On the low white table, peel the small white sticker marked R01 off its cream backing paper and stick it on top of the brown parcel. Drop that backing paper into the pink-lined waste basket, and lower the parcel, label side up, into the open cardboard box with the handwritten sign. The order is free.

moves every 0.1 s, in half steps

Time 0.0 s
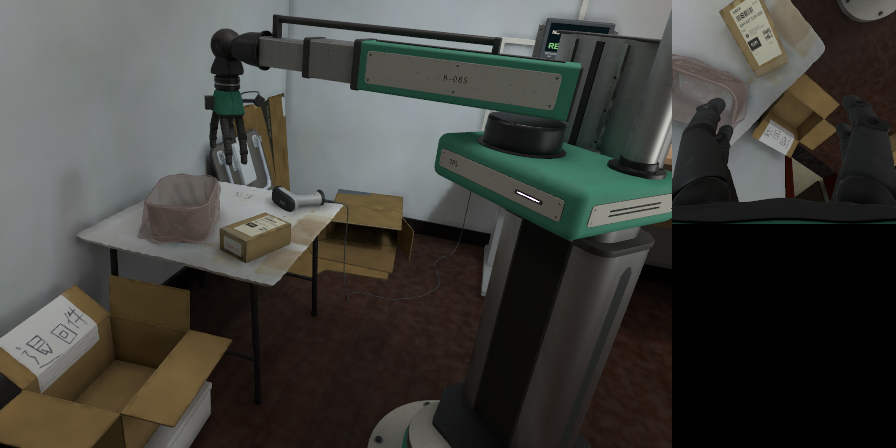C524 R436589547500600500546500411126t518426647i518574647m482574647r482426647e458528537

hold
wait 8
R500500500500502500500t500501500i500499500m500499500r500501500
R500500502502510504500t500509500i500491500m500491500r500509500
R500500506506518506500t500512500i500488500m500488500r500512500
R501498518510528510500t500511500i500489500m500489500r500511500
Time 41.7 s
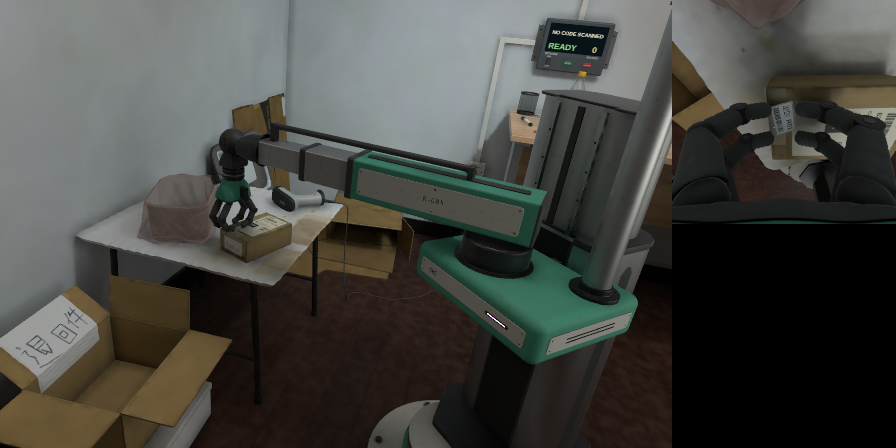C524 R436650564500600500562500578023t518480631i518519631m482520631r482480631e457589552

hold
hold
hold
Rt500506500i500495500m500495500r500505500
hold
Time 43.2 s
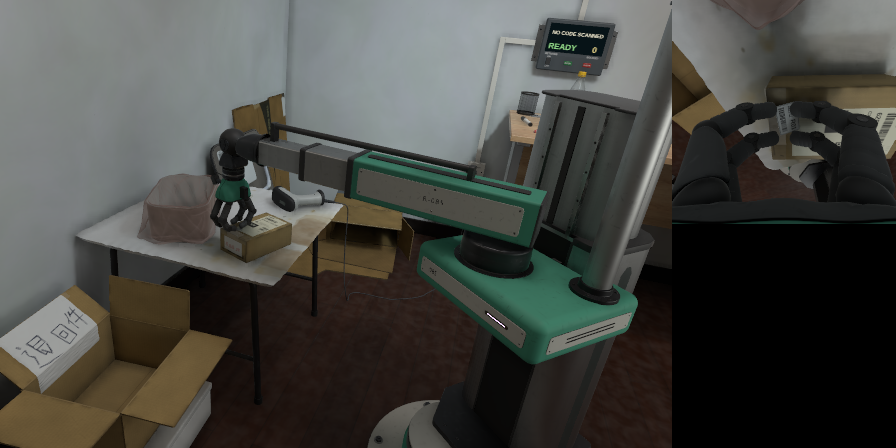C524 R436650564500600500562500578012t518486631i518514631m482514631r482486631e457589552

hold
hold
R500502500
R500504500
R500506500
R500506500
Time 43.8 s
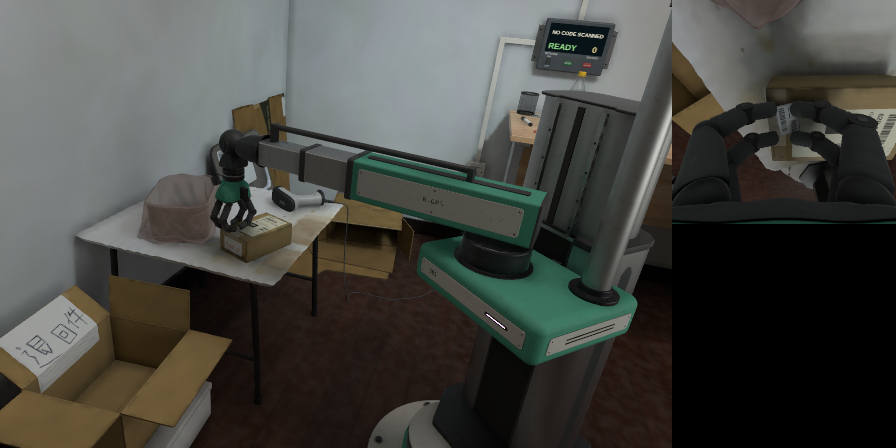C524 R436651564500600500562500578012t518486631i518514631m482514631r482486631e457590552

R500508500
R500508500
R500510500
R500508500
R498510500
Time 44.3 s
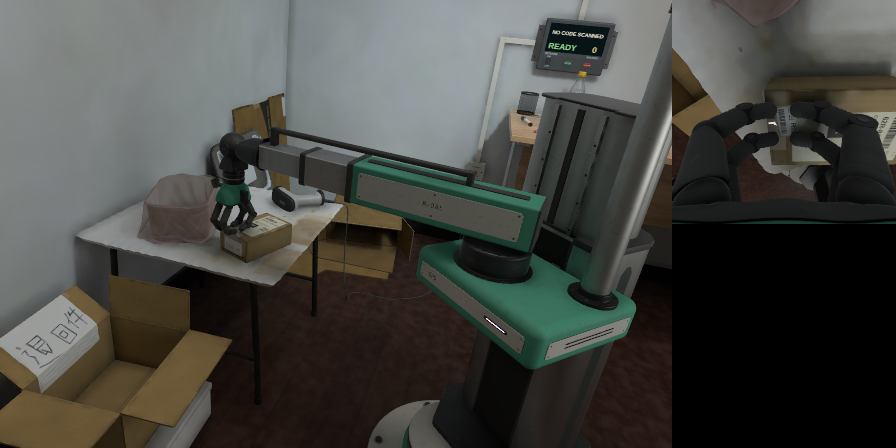C524 R436653564500600500562500578012t518486630i518514630m482514629r482486630e457592552

R500500500e500498500
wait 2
Ri500500502m500501502
hold
Rr500500501
Rm500501503
hold
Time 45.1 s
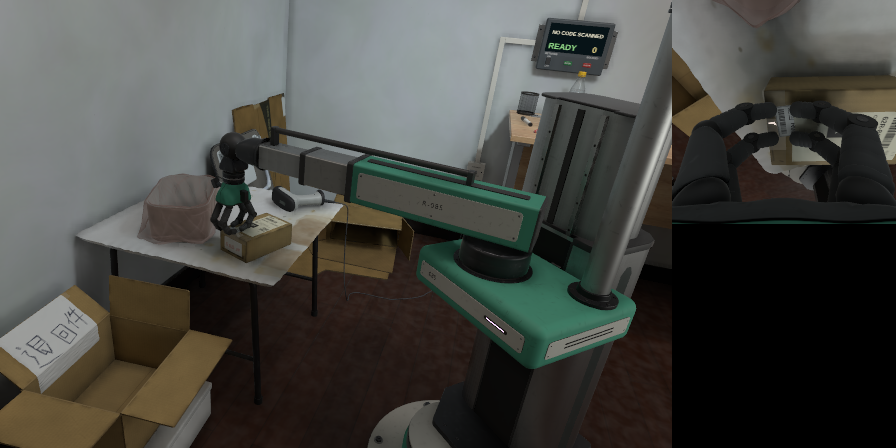C524 R436653564500600500562500578012t518486631i518514630m482513630r482486631e457591552

Ri500501502
Rt500495501i500506502m500507503r500495501
Ri500507502m500508503r500494501
Rt500494501i500508502m500509503r500493501
Ri500508502m500509503r500494501
Rt500496501m500509503
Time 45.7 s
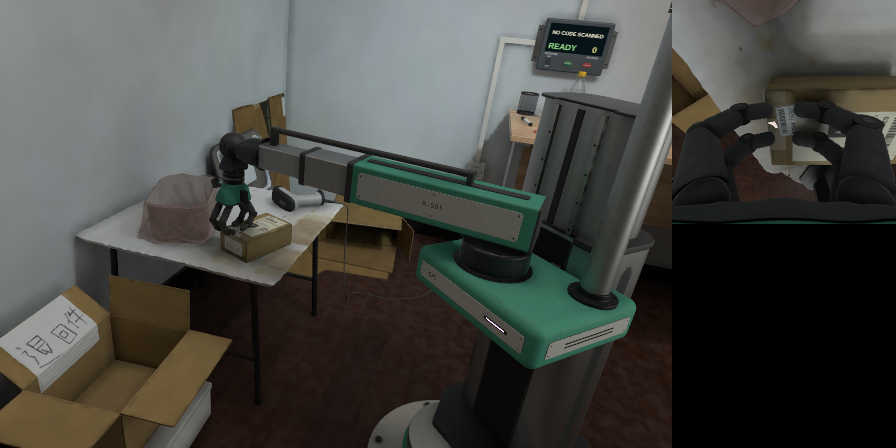C524 R436653564500600500562500578021t518481630i518518630m482517630r482481630e457591552

hold
Ri500505503m500507503
Rt500499501i500504503
Ri500504502r500498501
Rt500503500i500498500m500498500r500503499
Rt500505498i500494498m500494498r500506497
R500500502t500506498i500492497m500492497r500508497
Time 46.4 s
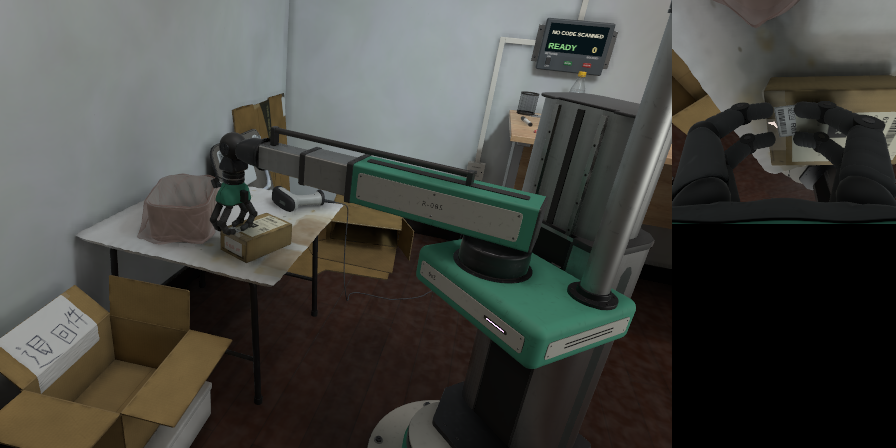C524 R436653564500600500562500578017t518483629i518516629m482516629r482484629e457591552

R498492500t500499501i500501501m500501501r500499501e500490500
R500484500e500484500
R500502500e500502500
hold
R500508500
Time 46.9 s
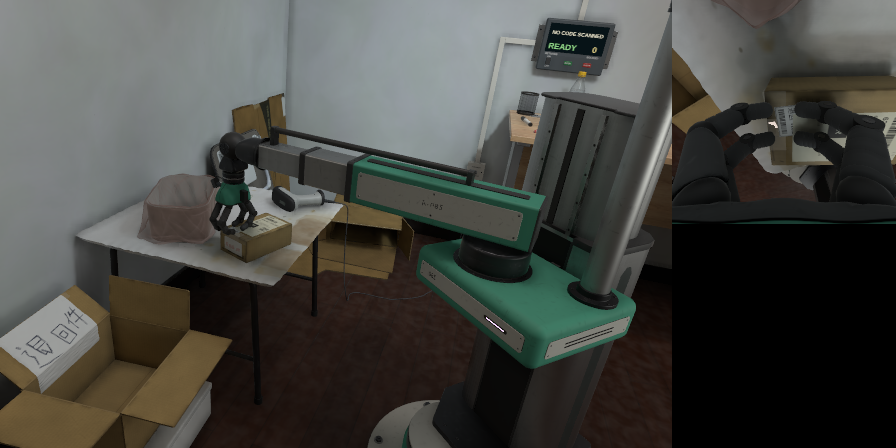C524 R436653564500600500562500578021t518482630i518518630m482518630r482482630e457591552

hold
hold
R500500500
R500494500
R500488500e500488500
R500488500e500488500
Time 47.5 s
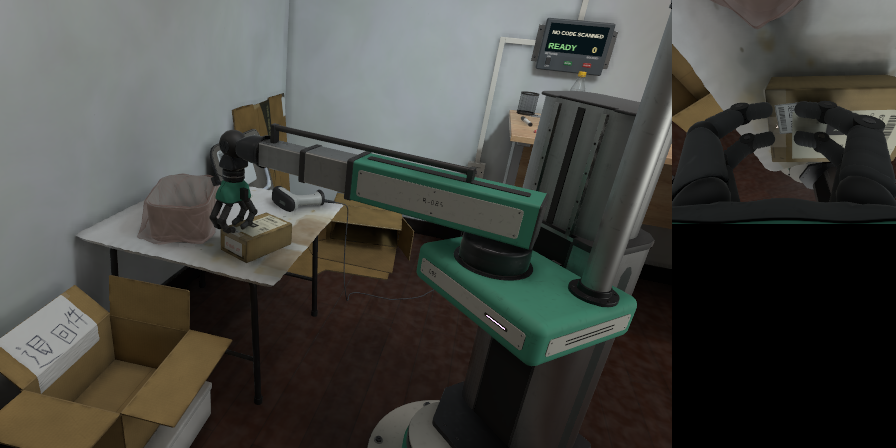C524 R436651564500600500562500578021t518481631i518519630m482518630r482482630e457590552

R500494500
hold
hold
R502500504500492500500t500505500i500495500m500495500r500505500
R502500506500486500500
R502500504500486500500t500501500i500498500m500498500r500502500
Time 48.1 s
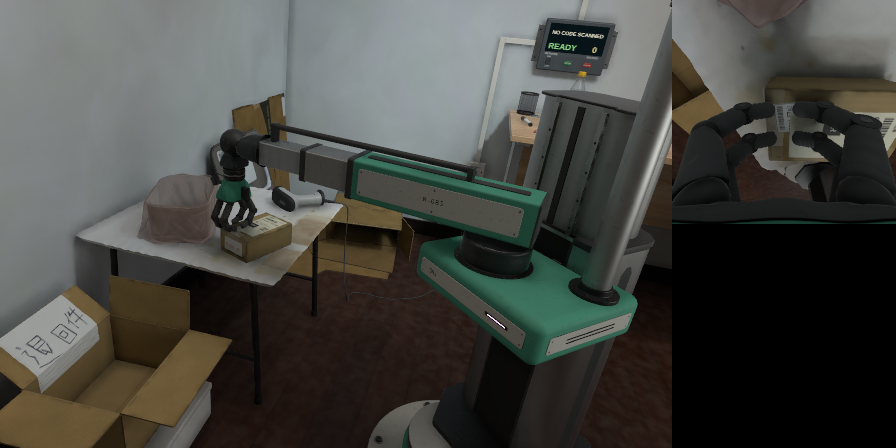C524 R436651565500600500558500581014t518485631i518516630m482515630r482485630e458589553

R502500504502488500500t500502498i500496498m500496498r500504498
Rt500501500i500499500m500499500r500501500
R500500500500498500500t500501499i500496499m500496499r500504499
Rt500500501i500500501m500500501r500500501
Rt500502499i500497499m500497499r500503499
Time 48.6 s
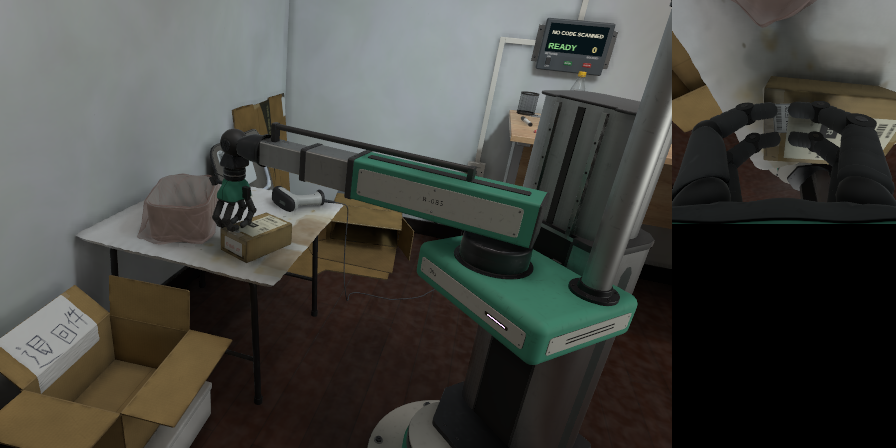C524 R436651565500600500553500585008t518487630i518512630m482511629r482489629e458589553

Rt500500501i500501501m500502501r500498501
hold
R500502500m500502501r500498501
R500504500
R500506500
R500508500
R500508500
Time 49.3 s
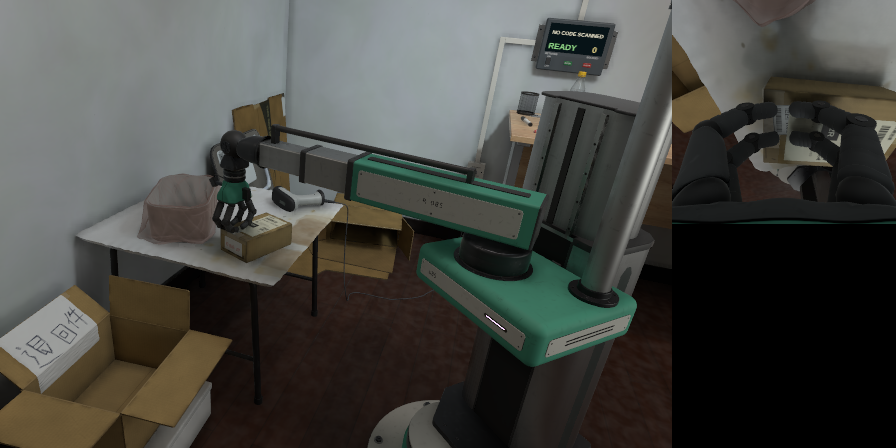C524 R436652565500600500554500584010t518486631i518513630m482513630r482487630e458590553

R500508500
R500508500
R500510500
R500500500e500498500
Ri500501502m500500502r500500502
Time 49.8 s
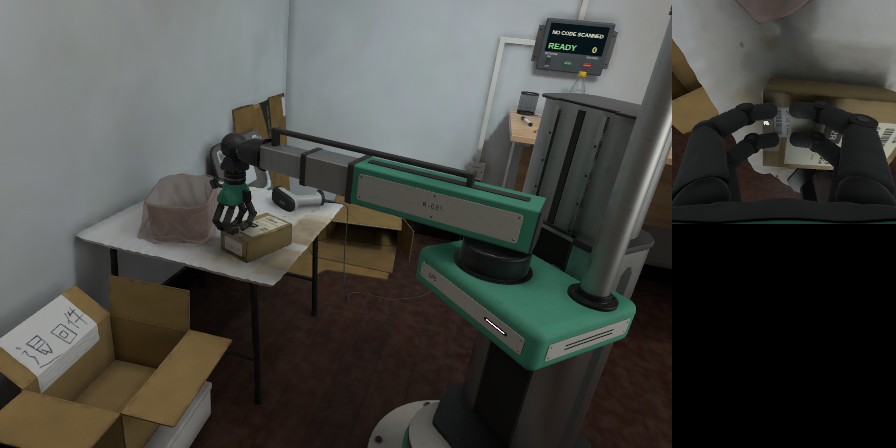C524 R436653565500600500553500584010t518487629i518513629m482513629r482487629e458592553

Rt500500502
Ri500501502m500500502r500499502
hold
Rr500499502
R498494500t500499502r500499502e500494500
R498486500m500501502e500484500
R500482500t500500501e500482500
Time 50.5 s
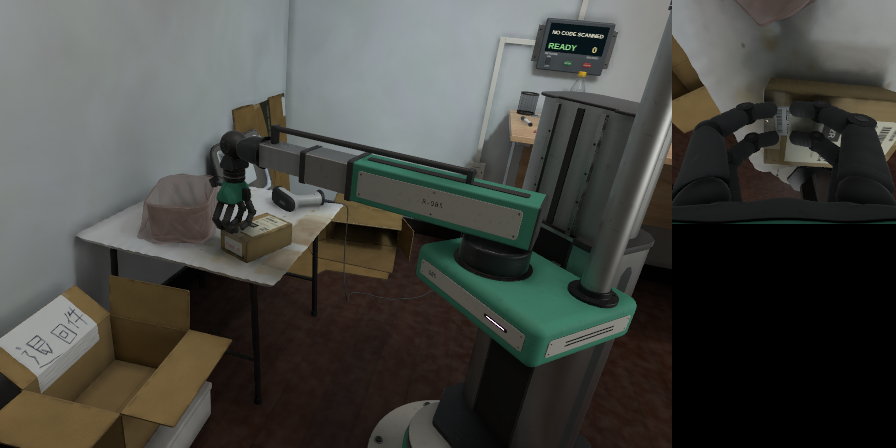C524 R436651565500600500553500584012t518486632i518514631m482514632r482486632e458590553

Rt500500499i500500499m500500499r500500499
R500496500
Rt500500499
hold
hold
R502500500504504510500t500492500i500508500m500508500r500492500
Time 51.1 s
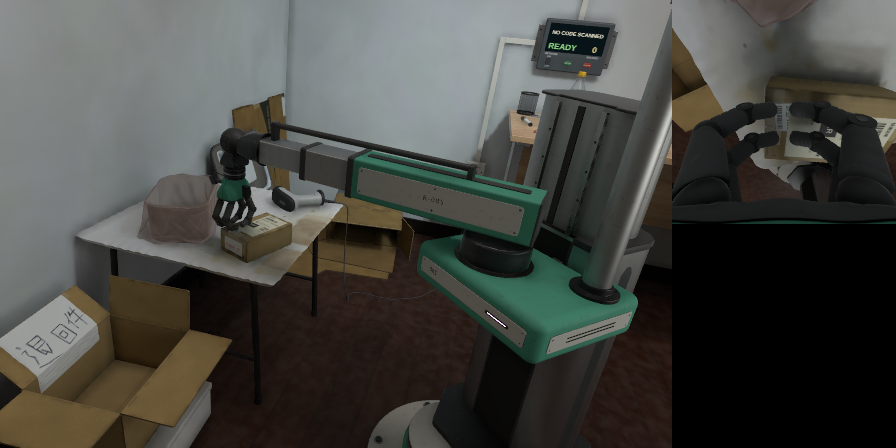C524 R436650565500600500554500584011t518486631i518514631m482514631r482486631e458588553

R502498500511508522500t500491500i500509500m500509500r500491500
R504490502517514535500
R502482508522516545500
R503468522524518549500
R497458538524520549500
